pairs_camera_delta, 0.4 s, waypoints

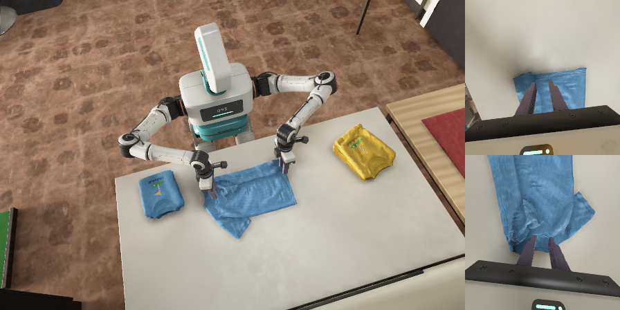R -82 172 1357, 17 59 78, -1 80 -60, 32. L 242 61 1401, 10 58 81, 26 77 -58, 32. Base. Camera 1344, -7 -49 -87

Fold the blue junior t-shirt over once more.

R: position x=+70 y=+125 z=-61 rotation rx=+6.3 ry=+13.6 rz=+11.4 | L: position x=+29 y=+105 z=-46 rotation rx=+5.3 ry=-1.3 rz=+0.4 | base forward=+0 left=+0 turn_left=+0.0
